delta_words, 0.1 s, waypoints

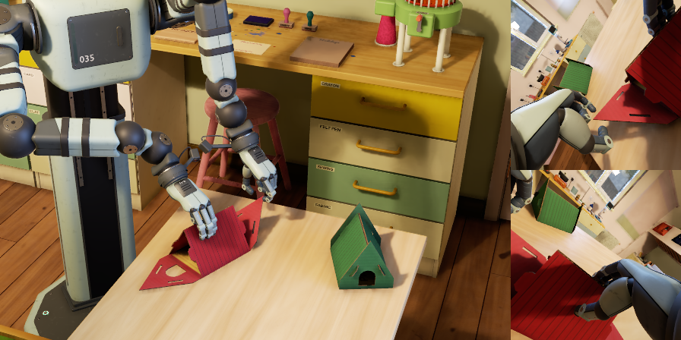R -99 975 1400, 23 97 -11, 57 -22 -79, 39, tips 12 6 105, 19 57 106, 3 59 106, -11 61 102. L 13 976 1524, 1 100 -1, -71 1 70, 18, tips 14 -18 91, 14 -61 92, 6 -36 63, -8 -34 55. Base. Camera 1046, 0 51 86, 100 -1 0

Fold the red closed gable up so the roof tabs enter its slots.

R down 1 close 15t500502500i500498500m500496499r500498500 L left 1 close 1t500500500i499500500m500500500r500500500 B500500500
